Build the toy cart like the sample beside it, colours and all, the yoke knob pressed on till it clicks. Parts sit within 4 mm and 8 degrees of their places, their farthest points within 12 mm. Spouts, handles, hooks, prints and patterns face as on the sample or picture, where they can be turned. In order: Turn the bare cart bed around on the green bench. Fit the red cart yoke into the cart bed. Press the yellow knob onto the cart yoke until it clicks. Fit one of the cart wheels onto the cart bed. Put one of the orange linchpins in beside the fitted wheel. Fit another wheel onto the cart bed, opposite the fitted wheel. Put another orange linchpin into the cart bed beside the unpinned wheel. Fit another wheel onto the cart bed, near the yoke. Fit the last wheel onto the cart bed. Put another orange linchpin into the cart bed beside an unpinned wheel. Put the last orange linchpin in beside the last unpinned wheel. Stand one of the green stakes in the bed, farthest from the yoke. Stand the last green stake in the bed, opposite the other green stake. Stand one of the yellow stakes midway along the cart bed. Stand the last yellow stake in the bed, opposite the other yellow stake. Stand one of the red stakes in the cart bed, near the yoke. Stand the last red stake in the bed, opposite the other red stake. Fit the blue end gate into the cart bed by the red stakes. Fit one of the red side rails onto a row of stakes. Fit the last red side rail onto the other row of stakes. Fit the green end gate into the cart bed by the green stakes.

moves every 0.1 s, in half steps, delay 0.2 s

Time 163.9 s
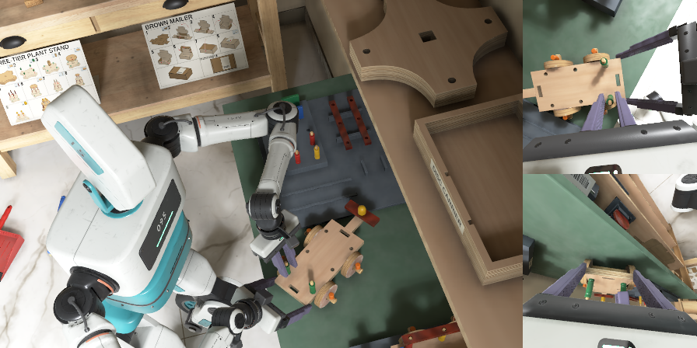C554 R470883424549570552427500568110e405813325 L470872437512599488432499427026e473819518

L501466516
L502480536
L503490562
L504494582e474494585
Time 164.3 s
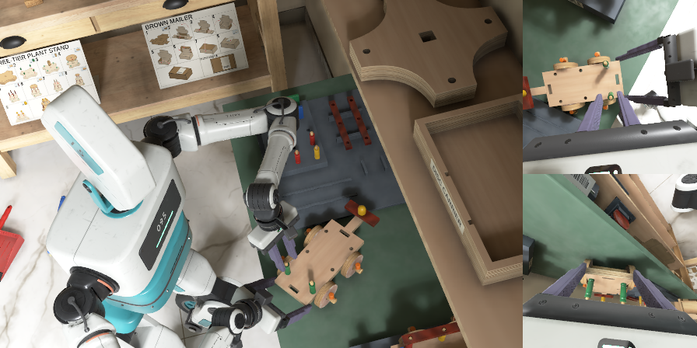C554 R470883424549570552427500568110e405813325 L470863439512599488432500427035e473814519

L503498594e461492598
L503500600
L503504602
L503506602
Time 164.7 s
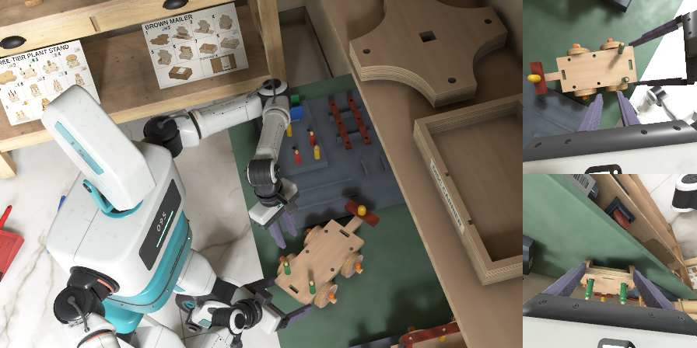C554 R470883424549570552427500568110e405813325 L471861456512598488432499427035e467813537

L505502602
L505504604
L505504602
L503504602
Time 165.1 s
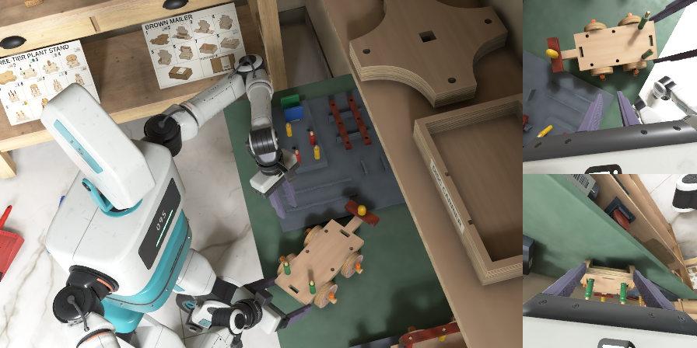C554 R470883424549570552427500568110e405813325 L471862479512598487432499427035e451812560

L505504602
L505504602e402480541
L505502602e404482531
L505502602e409484524
